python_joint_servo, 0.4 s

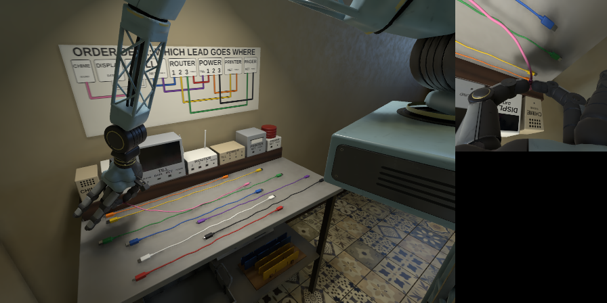R joints -35 62 -5 91 3 6 -76, 760 400 924, 34 13 -93, -28 96 3, 2, tips 0 -15 158, 30 126 155, 0 11 160, -30 126 155. Torso joints 734. Base. Camera 67 530 1366, 68 -62 -40, -68 -73 -2
arm.servo_j([-0.608, 1.078, -0.094, 1.595, 0.061, 0.108, -1.329])
arm.gripper.move(0.002)
arm.move_thumb(0.000, -0.015, 0.158)
arm.move_index(0.030, 0.126, 0.155)
arm.move_middle(0.000, 0.011, 0.160)
arm.move_ring(-0.030, 0.126, 0.155)
torso.move(0.734)
base.move(0.000, 0.000, 0.000)

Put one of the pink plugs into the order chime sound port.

arm.servo_j([-0.888, 1.177, -0.365, 1.493, 0.144, 0.139, -0.928])
arm.gripper.move(0.000)
arm.move_thumb(0.000, 0.003, 0.145)
arm.move_middle(0.000, -0.016, 0.141)
torso.move(0.735)
